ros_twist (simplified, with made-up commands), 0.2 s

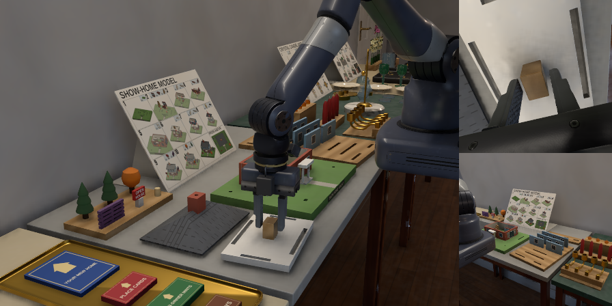R 305 469 52, 0 0 -100, -99 -10 0, 36. Base. Camera -65 1354 509, 44 -84 -30, -89 -46 -1

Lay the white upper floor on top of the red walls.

twist: {linear: {x: 0.000, y: -0.001, z: -0.038}, angular: {x: 0.00, y: 0.00, z: 0.00}}
gripper: {position: 0.031}
cmd_vel: {linear: {x: 0.000, y: 0.000}, angular: {z: 0.00}}
